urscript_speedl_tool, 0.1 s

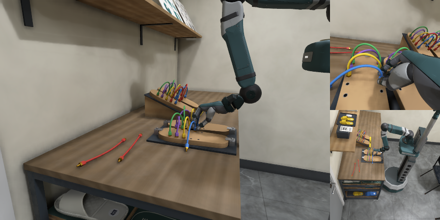R 132 260 751, -51 83 -22, -62 -18 76, 1, tips 16 40 124, 26 58 126, 4 54 126. Base. Camera 307, 0 25 97, 100 -1 0

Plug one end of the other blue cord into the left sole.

speedl(in_tool([0.000, 0.000, 0.000, 0.00, 0.00, 0.00]), a=5)
rq_move(255)
set_thumb([-0.014, -0.140, 0.050])
set_index([0.010, 0.085, 0.020])
set_middle([0.002, 0.091, 0.030])
set_base([0.000, 0.000, 0.00])
